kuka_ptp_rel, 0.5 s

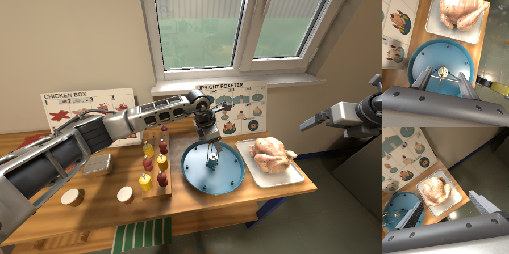R joints 45 73 -32 117 -115 87 42, 465 -371 283, 49 -7 -87, -14 -99 0, 110. L joints 70 14 -76 82 -106 73 -11, 490 -55 163, 11 -39 -92, -97 -26 0, 61. Torso joints 475. Base. Head 6 41. Camera 124 9 556, 75 8 -66, 11 -99 0

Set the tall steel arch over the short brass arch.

L: PTP_REL {A1 -1.06, A2 -0.14, A3 -0.63, A4 -0.74, A5 -0.72, A6 -1.24, A7 -0.55}
L: GRIP(51.2)
